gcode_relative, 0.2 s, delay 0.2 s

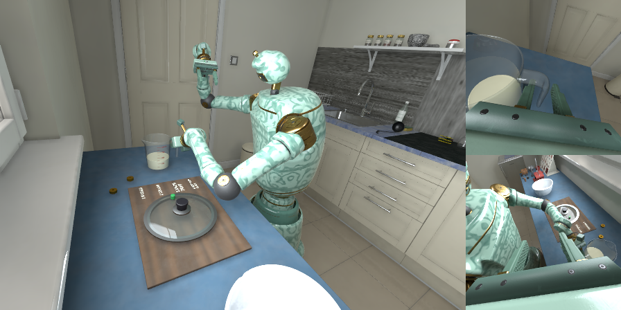R 414 -134 406, -13 81 -57, 99 16 1, 62. L 554 -109 95, 40 -77 -50, -90 -44 -4, 32. Base. Camera 514 903 526, -22 -88 -42, -98 19 12

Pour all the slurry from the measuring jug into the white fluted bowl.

T2 G91 G1 X-0.5 Y0.4 Z0.2 A0.0 B0.0 C-0.2 S0.0
